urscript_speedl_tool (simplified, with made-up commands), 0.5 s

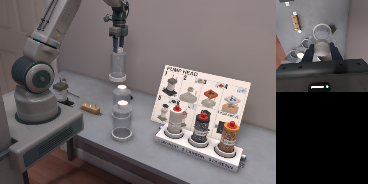R -84 378 1291, -1 100 0, 50 0 87, 43. Base. Camera 1497, 2 44 90, 100 -6 0

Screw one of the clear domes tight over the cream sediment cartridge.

speedl(in_tool([-0.212, -0.075, -0.088, 0.00, -0.01, -0.35]), a=5)
rq_move(176)
set_base([0.000, 0.000, 0.000])
